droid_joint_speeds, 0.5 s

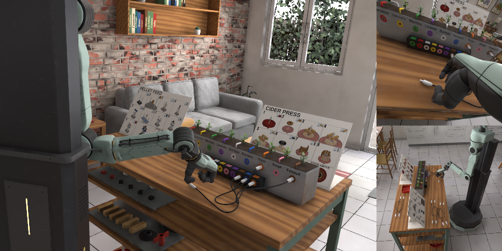R joints 79 -3 105 32 -77 -25, 297 -382 894, 22 20 -95, 67 -74 0, 11, tips 22 35 128, 23 78 130, 8 52 89, -13 49 80. Torso joints 767. Base. Camera -909 -567 1468, 94 18 -28, 20 -98 5

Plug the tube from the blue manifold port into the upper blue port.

[-0.13, -0.06, 0.01, -0.13, 0.15, 0.10, 0.90, 0.000, 0.000, 0.000, 0.000, 0.000, 0.000, 0.000, 0.000, 0.000, 0.000, 0.000, 0.000, 0.000, 0.000, 0.000, 0.000]
